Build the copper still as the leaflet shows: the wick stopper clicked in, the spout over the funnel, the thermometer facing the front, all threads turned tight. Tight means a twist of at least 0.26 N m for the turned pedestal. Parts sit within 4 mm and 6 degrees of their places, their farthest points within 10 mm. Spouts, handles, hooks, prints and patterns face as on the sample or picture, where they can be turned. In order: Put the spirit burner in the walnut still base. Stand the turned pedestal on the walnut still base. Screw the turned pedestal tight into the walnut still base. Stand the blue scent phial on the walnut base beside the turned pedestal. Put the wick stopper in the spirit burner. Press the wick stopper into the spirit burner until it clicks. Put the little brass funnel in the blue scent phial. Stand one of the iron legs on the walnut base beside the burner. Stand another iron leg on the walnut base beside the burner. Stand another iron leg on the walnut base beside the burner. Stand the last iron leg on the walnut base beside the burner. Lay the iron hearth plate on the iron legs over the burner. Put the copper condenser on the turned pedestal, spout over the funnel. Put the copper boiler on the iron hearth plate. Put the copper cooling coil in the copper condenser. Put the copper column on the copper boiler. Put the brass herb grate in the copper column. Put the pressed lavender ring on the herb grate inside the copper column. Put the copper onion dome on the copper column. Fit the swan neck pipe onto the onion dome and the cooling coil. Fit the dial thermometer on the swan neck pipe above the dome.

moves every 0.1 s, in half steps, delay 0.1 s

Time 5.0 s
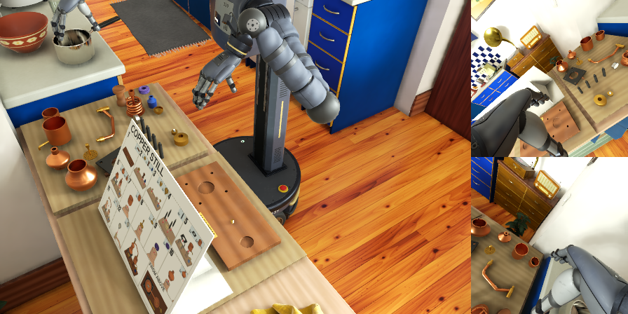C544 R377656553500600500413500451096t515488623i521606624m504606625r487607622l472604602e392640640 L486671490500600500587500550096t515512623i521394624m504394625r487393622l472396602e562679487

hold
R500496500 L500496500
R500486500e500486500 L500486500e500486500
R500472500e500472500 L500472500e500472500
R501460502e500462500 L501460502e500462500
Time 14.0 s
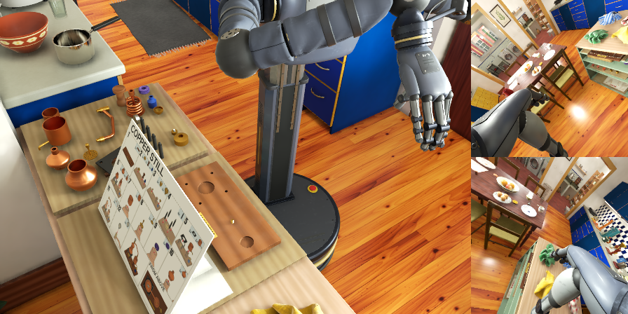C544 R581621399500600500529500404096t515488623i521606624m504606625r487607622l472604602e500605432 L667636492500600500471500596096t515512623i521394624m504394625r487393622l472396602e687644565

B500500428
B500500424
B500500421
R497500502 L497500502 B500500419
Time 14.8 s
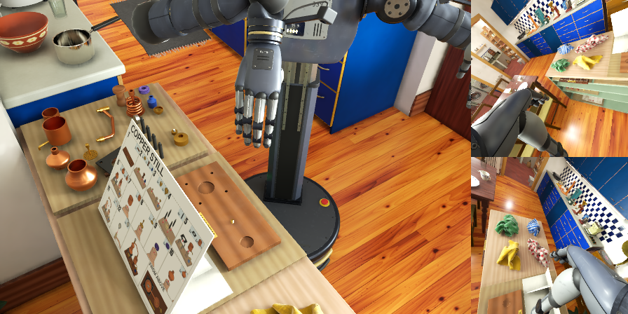C544 R511621402500600500483500401096t515488623i521606624m504606625r487607622l472604602e453605468 L629636446500600500517500599096t515512623i521394624m504394625r487393622l472396602e681644503

B500500422
B500500425
B500500429
B500500433
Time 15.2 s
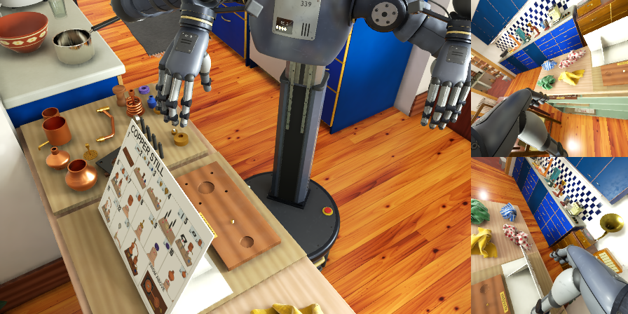C544 R477621416500600500460500408096t515488623i521606624m504606625r487607622l472604602e438605494 L603636431500600500540500592096t515512623i521394624m504394625r487393622l472396602e666643474

R502498499 B500500439
B500500445
L503500501 B500500451
R503500501 B500500458
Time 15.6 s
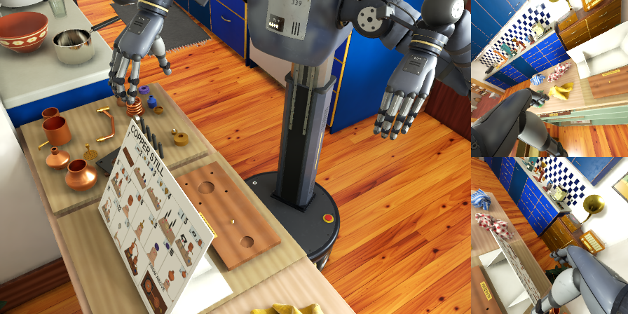C544 R454621432500600500443500418096t515488623i521606624m504606625r487607622l472604602e430605517 L580636423500600500557500582096t515512623i521394624m504394625r487393622l472396602e650643453

B500500466
R502500499 B500500474
B500500482
L503500501 B500500490
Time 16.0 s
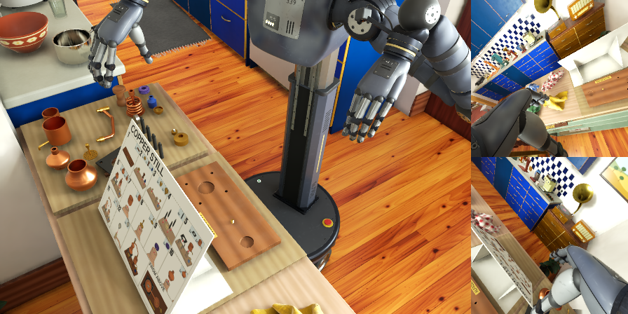C544 R442621444500600500435500424096t515488623i521606624m504606625r487607622l472604602e427605530 L566636421500600500565500576096t515512623i521394624m504394625r487393622l472396602e640644443

R503500498 L504500500
hold
hold
hold
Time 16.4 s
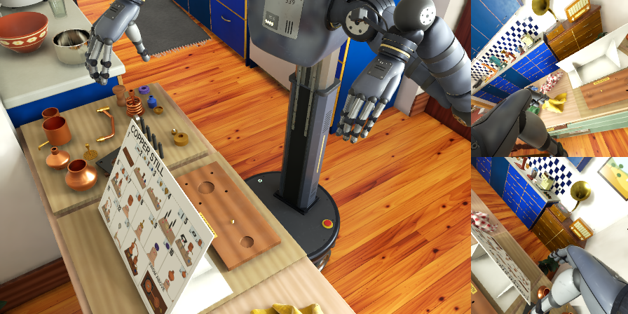C544 R441621445500600500433500425096t515488623i521606624m504606625r487607622l472604602e427605532 L564636421500600500567500575096t515512623i521394624m504394625r487393622l472396602e638644442

hold
hold
Rr500499500
Ri501500500m501500500r500482501l500495503
Ri502500500r501452490l503467506
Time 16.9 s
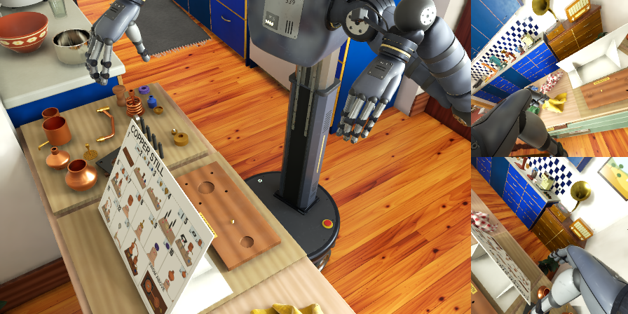C544 R441621445500600500433500425096t515488623i521606624m504606625r487605622l472604602e427605532 L565636421500600500567500575096t515512623i521394624m504394625r487393622l472396602e638644442

Ri502500500m502500500r502438461l507440489
Rr502458450l507444460
Rr501484463l502472455
Rr501498481
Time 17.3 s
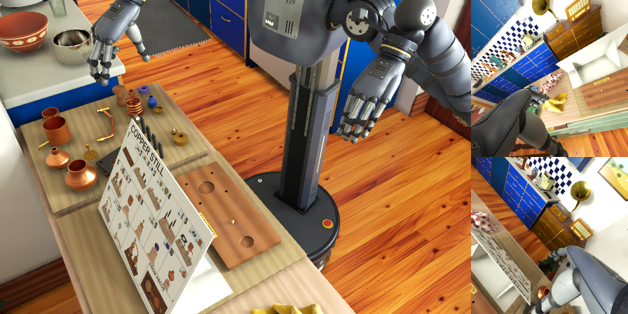C544 R441621445500600500433500425096t515488623i523606624m506606625r489541578l478538579e427605532 L565636421500600500566500575096t515512623i521394624m504394625r487393622l472396602e638644442

Rl500502491
R497502499r500500495l501500496
R486512497505510492500
R473526493510522485500
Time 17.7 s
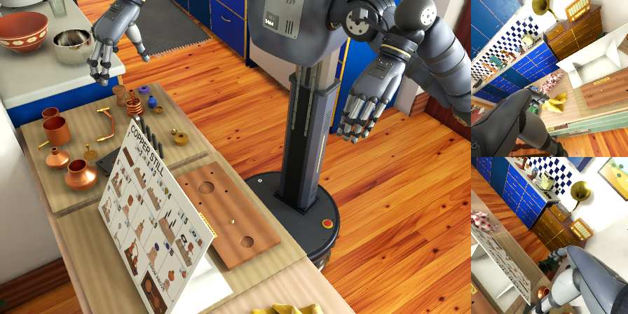C544 R440622445501600500433501426096t515488623i523606624m506606625r490540567l479539561e427605532 L565636421500600500567500575096t515512623i521394624m504394625r487393622l472396602e638644442

R469532491509526480500
R470530490509526480500
R472528491509528480500
R473526493508528479500
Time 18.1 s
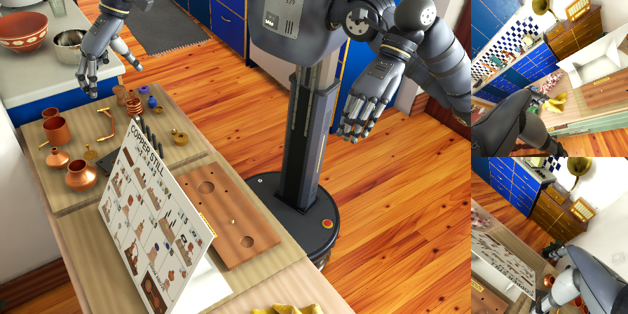C544 R434628443516599506421517441096t515488623i523606624m506606625r490540566l479539560e429607529 L565636421500600500567500575096t515512623i521394624m504394625r487393622l472396602e638644442

R474524495507528477500
R475524494507528480500
R475524494507528480500
R476524496505526478500
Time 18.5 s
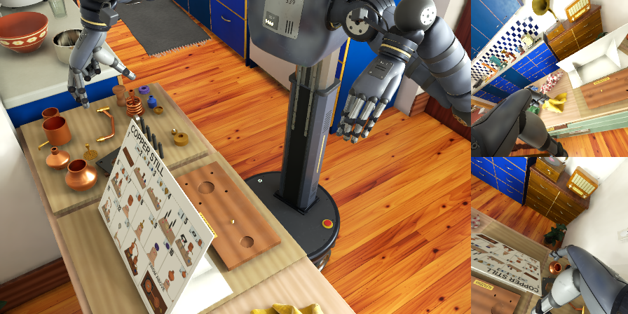C544 R429633442533594507414533460096t515488623i523606624m506606625r490540566l479539560e431609525 L565636421500600500567500575096t515512623i521394624m504394625r487393622l472396602e638644442

R476524496503526477500
R475524497501528478500
R475524497503528477500
R475524497503528477500
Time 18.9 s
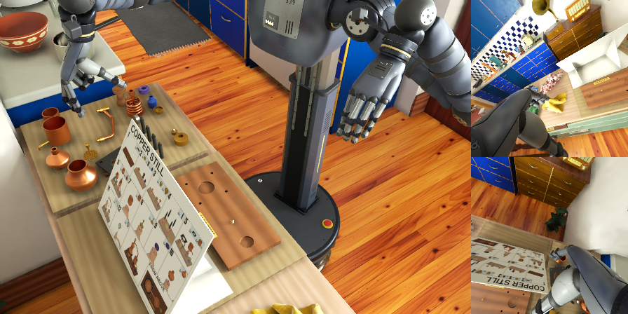C544 R424638441550587500415549479096t515488623i523606624m506606625r490540566l479539560e433611522 L565636421500600500567500575096t515512623i521394624m504394625r487393622l472396602e638644442

R475526497501526478500
R475528497499526479500
R473528498499528479500
R471526499498526480500
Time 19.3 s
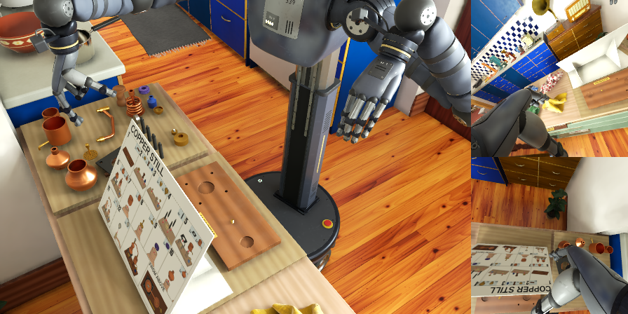C544 R419644439563577489422563496096t515488623i523606624m506606625r490540566l479539560e435613519 L565636421500600500567500575096t515512623i521394624m504394625r487393622l472396602e638644442

R481518500497516488500
hold
hold
R501498502500500500500
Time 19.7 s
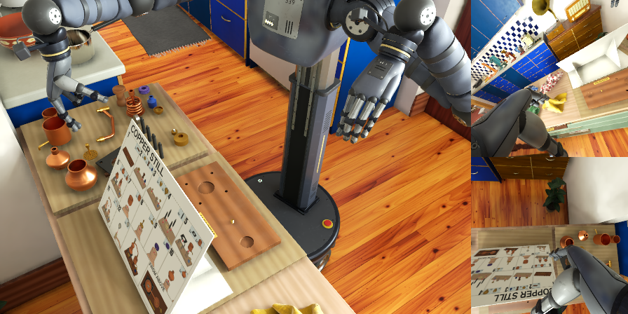C544 R416647439567572482427569503096t515488623i523606624m506606625r490540566l479539560e435614519 L564636421500600500567500575096t515512623i521394624m504394625r487393622l472396602e638644442

R500500504500498500500t500503501i500494501m500497500 L500500500t500497501i500503501m500503500r500503500l500502501
R502512522500488504500t500511501i500485501m500488500 L490500492498504501500t500489501i500511501m500512500r500512500l500509504e508488502
R506526545501476506500t500512501i501486501m500488500e460532554 L482500483498508501500t500488501i500511501m500512500r500512500e513478502
R511536561501468509500t500513500i501490500m500488500 L477502477497510502500t500488500i500511500m500512500r500512500e510478501
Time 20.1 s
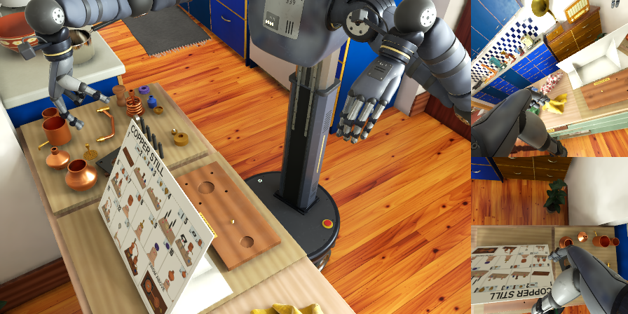C544 R417649442567573486426567498086t515495625i523594626m506598625r490540566l479539560e433616521 L564636419499600499568501573088t515505625i521403626m504402625r488401622l472402605e638643442

R514536562499464510500t500504500i500496500m500495500 L472506473496512505500t500489500i500511500m500512500r500512500l501507503e504486500
R517538555499464510500t500505500m500495500 L469510467496516505500t500488500i500511500m500512500r500512500l501514503
R518536550499464510500t500505500i500499500m500498500l500500499 L469514465494518506500t500487500i500511500m500512500r500512500l500519502
R518534545499464510500t500513500i500495500m500495500r500500498l500500498 L471516464495518508500t500489500i500511500m500512500r500512500
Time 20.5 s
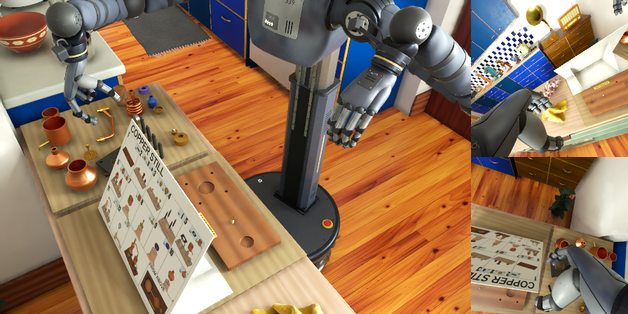C544 R420657456562578503424561478070t515504624i524588626m506590625r490540566l479539560e425624535 L557638413497600497575504566059t515490625i521416626m504417625r488416622l473415609e640639442

R517532544498464508500t500503500i500499500m500498500r501500500l500500499 L472518465495518508500t500490500i500512500m500512500r500512500l500512500
R516532542498464508500t500497500i500501500r500500501 L474520469495518508500t500491500i500513500m500512500r500512500l500513500
R518532541496464509500l500500501 L476522472495518508500t500490500i500513500m500512500r500512500l500513500
R519532540495464508500 L479524473495518508500t500490500i500513500m500512500r500512500l500511500
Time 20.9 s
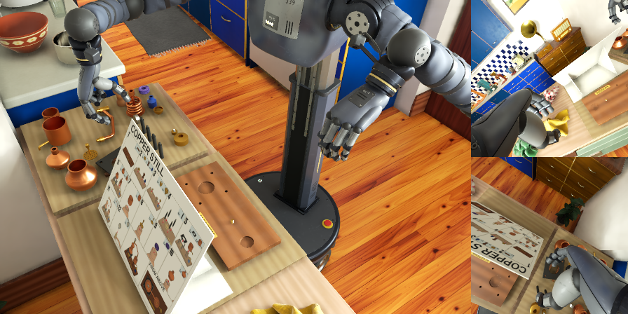C544 R423664466553583517428555457064t515508625i524587626m506587625r490540566l478539559e422630545 L551642405491599495583510554031t515477625i521432626m504432626r488432622l472433609e639639441

R520530537495464508500t500499500 L480526475495520508500t500489500i500507500m500506500r500506500l501505500
R519530535495464508500 L484528477495520508500t500490500i500506500m500506500r500505500l501503500
R518530534495464508500l501500500 L485528479497518507500t501492498i500507498m500504499r500503500
R518530534493464509500 L488528479497518507500t500498500i500502500m500503500
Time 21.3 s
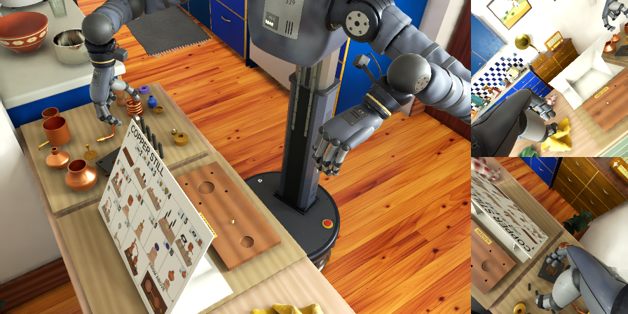C544 R427671474542587527440549437066t515506624i524587626m506587625r490540566l478539560e420634554 L547648400485599493590516541008t515465625i521442626m504442626r487441622l473441609e638643442

R518530534492464507500 L488530479498518508500t500499500
R520530533491464505500 L489532481498518508500i500498500
R519530531491464505500e498506543 L491532485497518507500
R519530531491464505500 L493532485498518508500
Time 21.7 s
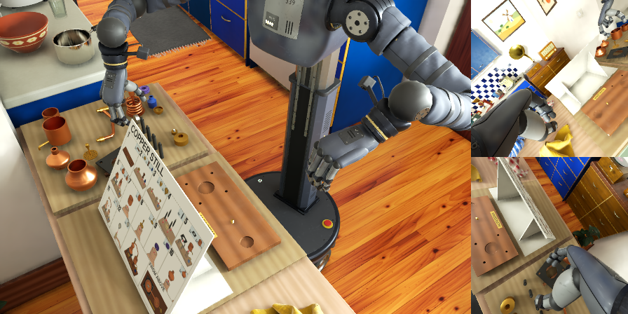C544 R431678481528590532458542420066t515506624i524587626m506587625r490540566l479539560e419638564 L544655395479598494594522528005t515463624i521444625m504444626r488443622l473441609e636647442

R519530531491464505500 L495532484498518508500
R519530531491464505500 L495532484498518508500
R519530531490466503500 L495532487498520508500
R518530529490466503500 L497534488498520508500
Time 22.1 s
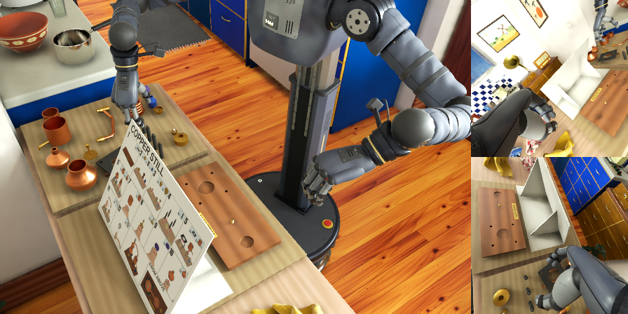C544 R434685488516594532480534408066t515506624i524587626m506587625r490540566l479539560e419639573 L542662392472596496595528514005t515463624i521444625m504444626r488443622l473441609e634652443

R519530528490464503500 L497534488500518507500
R519530528491464501500 L498534489500518507500
R519530528491464501500 L500534488500518507500
R519532528489464502500 L500536488500518507500
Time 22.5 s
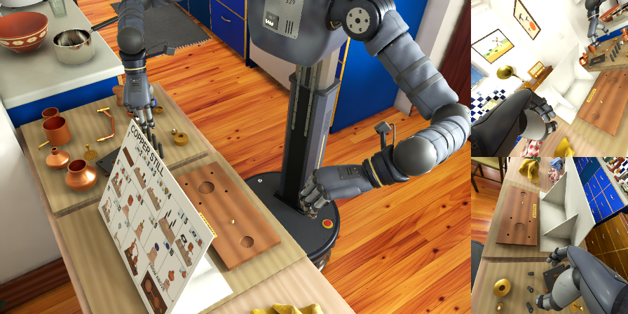C544 R438692494506596528505528404067t515506624i524587626m506587625r490540566l479539560e421641582 L542669390467594500594533500005t515463624i521444625m504444626r488443622l473441609e629657443

R519532528488464500500 L501536490500518507500
R518532529490464499500 L502536492501520506500
R518532526490464499500 L501536490501520506500
R518534526489464497500 L503538489500518507500
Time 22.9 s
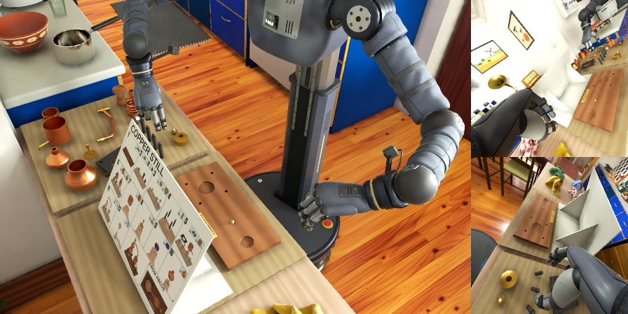C544 R442699500498598521531520407067t515506624i524587626m506587625r490540566l479539560e422642589 L542677388462592506591538487005t515463624i521444625m504444626r488443622l473441609e624661442

R518536526489464497500 L504538491501518506500
R520536525491464496500 L505538490501518506500
R520536525491464496500 L505540490502518508500
R520538525491464496500 L505542490502518508500
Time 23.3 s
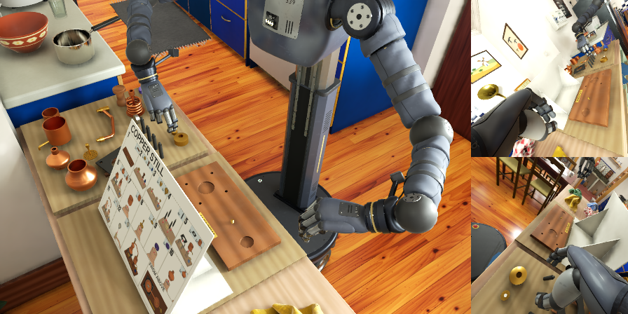C544 R446706505496599512556512418067t515506624i524587626m506587625r490540566l479539560e424643595 L542685386458590512586544475005t515463624i521444625m504444626r488443622l473441609e618664439

R520540525491464496500 L504540491501518506500
R521542523491464496500 L504534491502516503500
R521544523491464493500 L503532493502514503500
R520544518491466493500e503514493 L505528492502510503500
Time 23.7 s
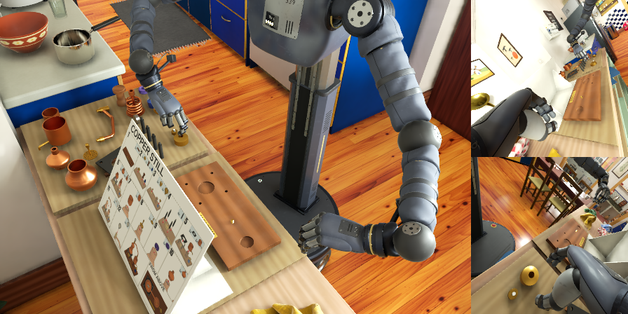C544 R451715510497600504576505435067t515506624i524587626m506587625r490540566l479539560e426646597 L543694384456588519580548465005t515463624i521444625m504444626r488443622l473441609e610665436

R520542514494470494500 L502524492502508503500
R511526507496482498500 L501514495
R505510504
hold
